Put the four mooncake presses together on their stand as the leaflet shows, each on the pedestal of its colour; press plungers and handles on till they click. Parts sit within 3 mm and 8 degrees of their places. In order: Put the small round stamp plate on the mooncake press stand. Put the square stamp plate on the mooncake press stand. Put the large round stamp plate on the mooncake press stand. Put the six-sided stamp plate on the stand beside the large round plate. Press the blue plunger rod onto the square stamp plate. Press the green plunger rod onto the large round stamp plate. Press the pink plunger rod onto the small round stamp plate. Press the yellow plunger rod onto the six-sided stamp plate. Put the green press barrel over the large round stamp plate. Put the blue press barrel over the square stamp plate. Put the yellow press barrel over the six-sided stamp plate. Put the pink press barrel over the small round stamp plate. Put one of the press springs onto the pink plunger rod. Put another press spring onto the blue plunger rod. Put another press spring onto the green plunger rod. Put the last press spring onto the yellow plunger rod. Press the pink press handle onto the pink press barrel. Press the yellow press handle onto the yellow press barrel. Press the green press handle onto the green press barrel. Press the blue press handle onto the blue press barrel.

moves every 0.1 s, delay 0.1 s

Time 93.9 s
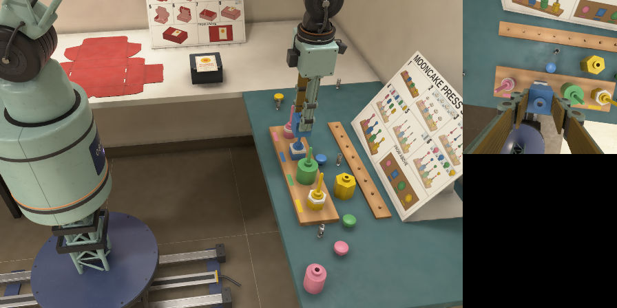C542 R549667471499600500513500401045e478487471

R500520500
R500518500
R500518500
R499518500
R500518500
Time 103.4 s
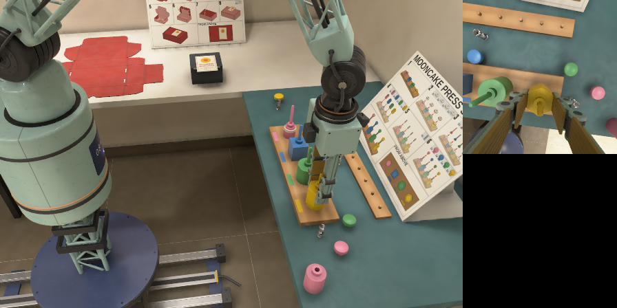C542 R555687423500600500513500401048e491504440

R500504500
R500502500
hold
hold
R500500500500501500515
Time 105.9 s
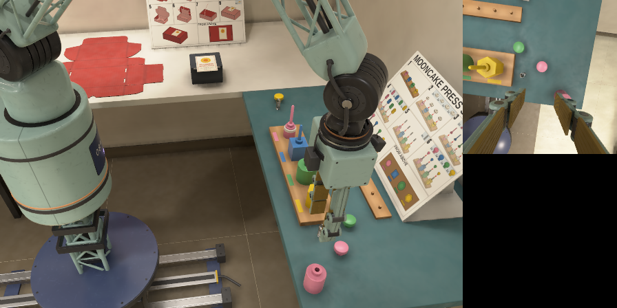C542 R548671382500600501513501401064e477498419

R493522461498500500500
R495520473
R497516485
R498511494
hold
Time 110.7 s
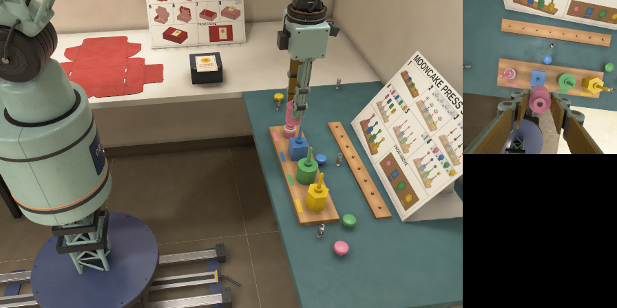C542 R542652471500600498513498401044e466478471

R507494552
R506504544
R505514533
R504518519
R502515509
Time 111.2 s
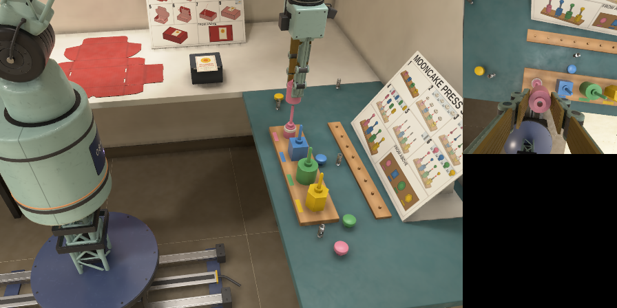C542 R545654494499600498513498401044e467480484

R501509502
hold
R500500500
hold
hold
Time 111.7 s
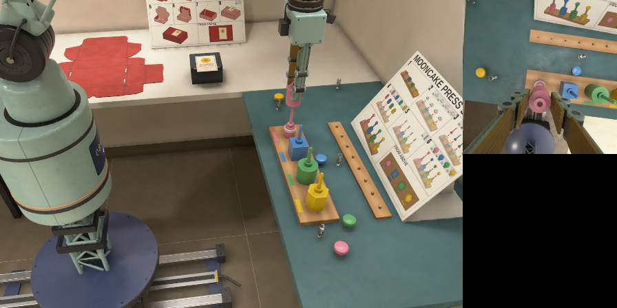C542 R545657495500600500513500401044e470482485

hold
R500507500
R501514500
R501523500500499500500
R500527500
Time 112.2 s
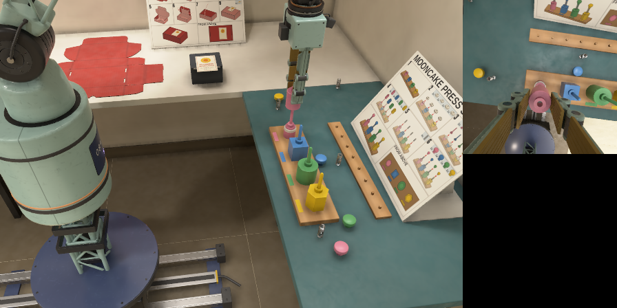C542 R546661495500600500513500401044e472483485

R500527500
R500522500
R500519500
R500518500
R500518500
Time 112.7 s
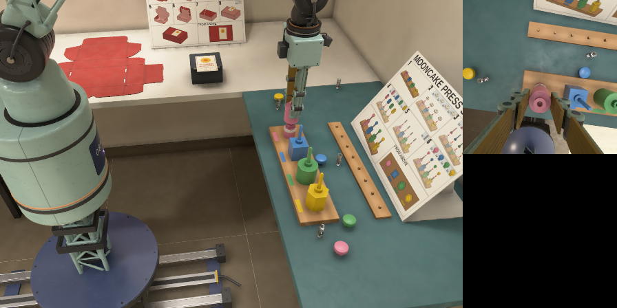C542 R546674495500600500514500401044e480491486

R500518500
R500518500
R499518500
R500518500
R500516500
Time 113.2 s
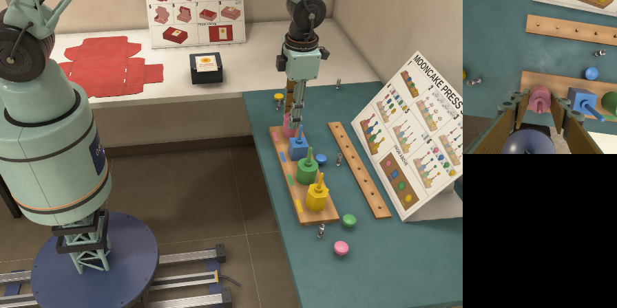C542 R546684495500600500514500401044e487497487

R500513500
R500509500
hold
hold
R500501500500500500514
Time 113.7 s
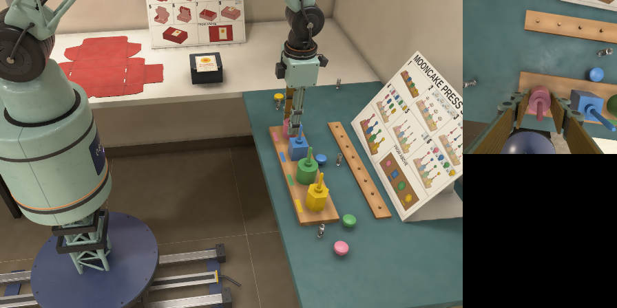C542 R546689495500600500514500401044e490500488

hold
hold
hold
hold
hold
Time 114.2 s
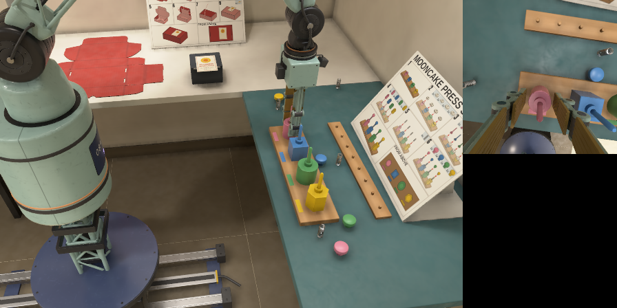C542 R546689495500600500514500401058e490500488

R500499500
R500493500
R500484500
R499472500
R500462500
R500457500
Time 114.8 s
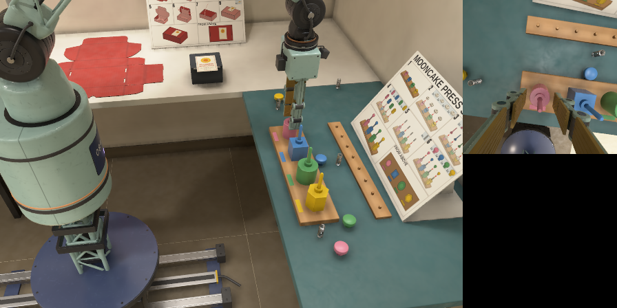C542 R545680495500600500514500401058e486496487

R501458502
R507466509
R515477519500500501478
R523491530
R529501538
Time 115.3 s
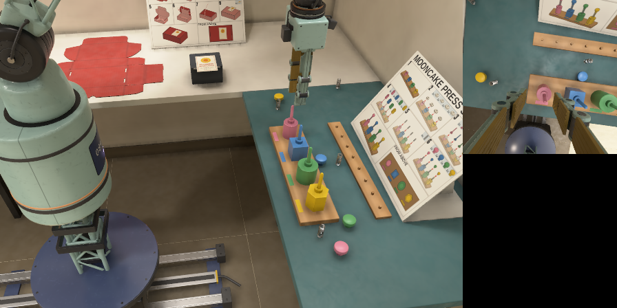C542 R548663499501600500514500401058e475486488

R532509543
R532513543
R531514543
R532514543
R532514543
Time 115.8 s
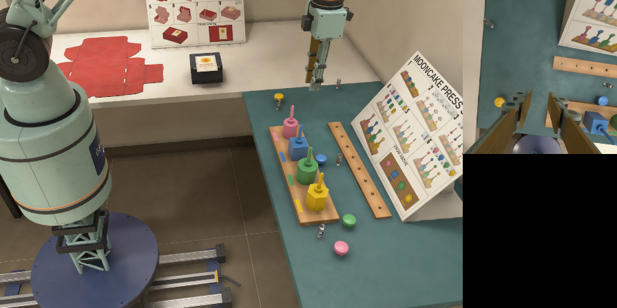C542 R566667523498600499513499401036e485498501

R532514543
R531514543
R532515543
R532515543
R532515543
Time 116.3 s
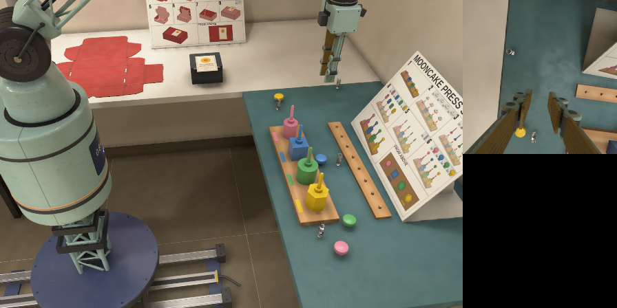C542 R582674546498600499514499401036e495515515

R532516542
R531518541
R527520536
R521521529
R514519518
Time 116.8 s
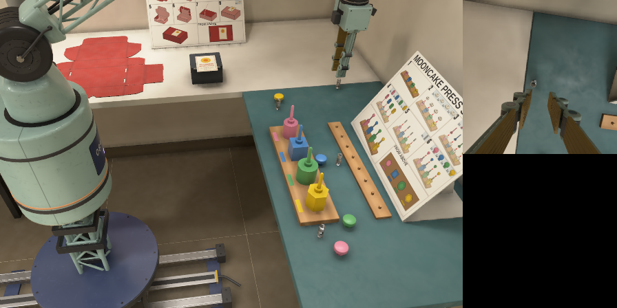C542 R597683567498600499514499401036e505536528

R508516509
R503509503
hold
R500500500
hold
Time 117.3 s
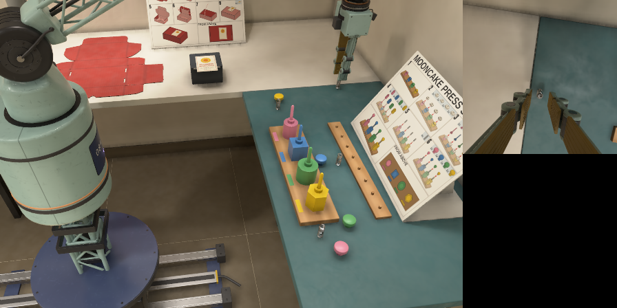C542 R600688571499600500514500401036e507544531

hold
hold
R500507500
R500515500
R500518500
R499514500
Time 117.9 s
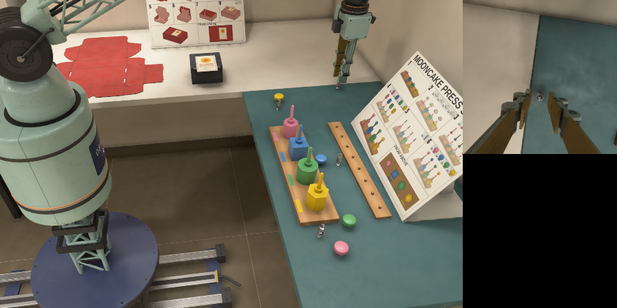C542 R600691571500600500514500401036e508545531

R500507500
R500503500500500499500
R500500500
R500499500500500499472
R500500500
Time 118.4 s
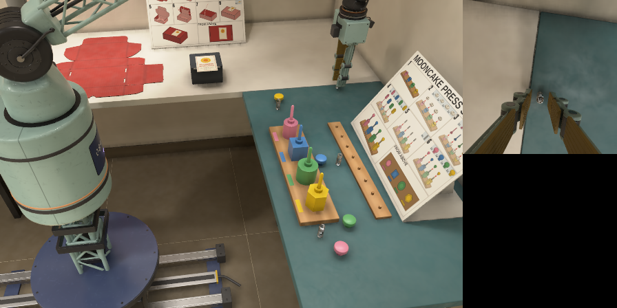C542 R600695571500600500514500401036e509547531

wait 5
R500500500500500500494
hold
hold
hold
hold
R500493499
R498485498
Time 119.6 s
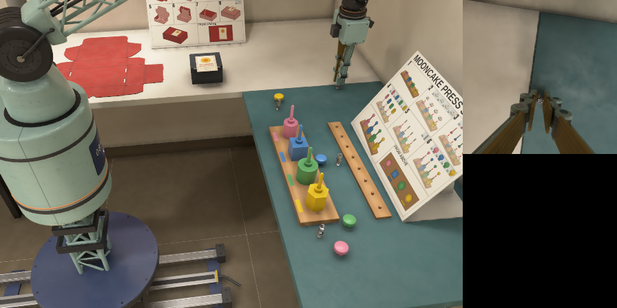C542 R600695571501600500514500401014e508546531

R492475490
R486471481500500501500
R479470471
R474474464
R471478460
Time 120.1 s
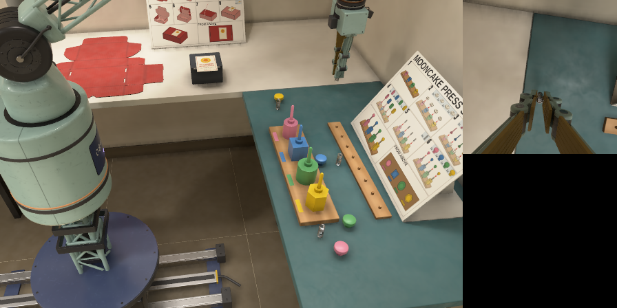C542 R595683564502600501514500401014e503531526

R470480459
R470482458
R469483458
R469482458
R470482458
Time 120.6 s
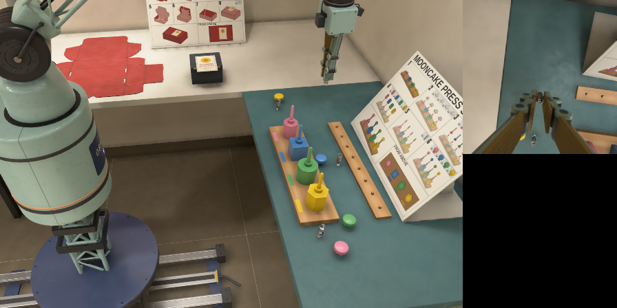C542 R580673544502600501514501401014e492510512

R470482458
R470483458
R469483458
R470483458
R469483458
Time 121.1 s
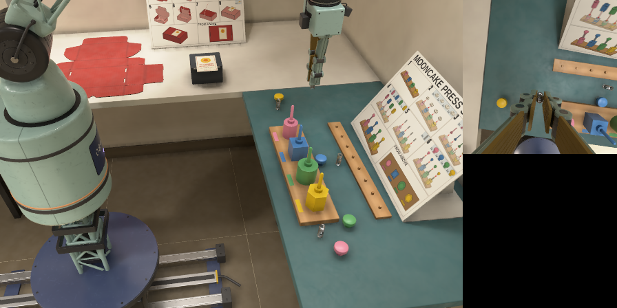C542 R562663519502600501514501401014e481493498

R470485459
R472491462
R477497467
R485504478
R492508488
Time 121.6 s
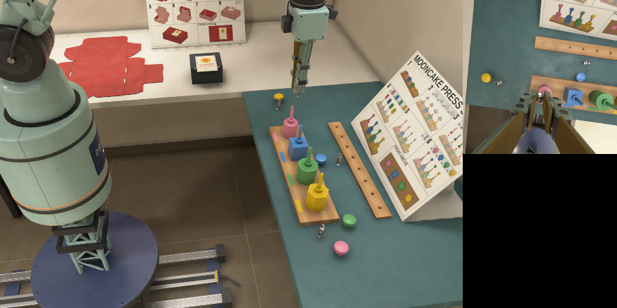C542 R547656498502600501514501401014e470482486

R497508496
R500503499499500500500
hold
hold
R500506500
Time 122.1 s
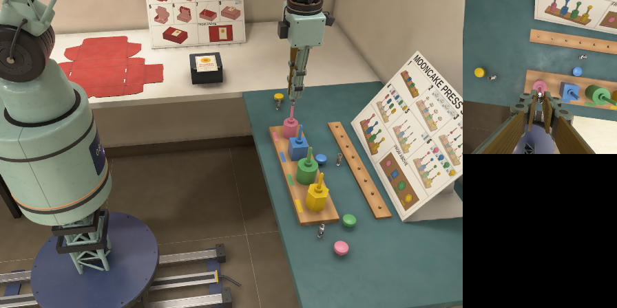C542 R545659495501600500513500401014e471482485

R500511500
R501514500
R500515500
R500519500
R501521500
